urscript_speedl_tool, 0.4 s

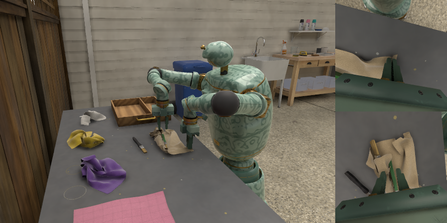R -26 497 1161, 1 100 0, 99 -1 14, 27. L 104 538 1023, -1 100 0, 32 0 -95, 2. Base. Camera 563, 0 33 94, 100 0 0

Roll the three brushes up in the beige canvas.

speedl(in_tool([0.017, -0.007, 0.002, 0.00, 0.00, 0.00]), a=5) # right
rq_move(192) # right
speedl(in_tool([0.000, 0.000, 0.000, 0.00, 0.00, 0.00]), a=5) # left
rq_move(248) # left
set_base([0.000, 0.000, 0.000])
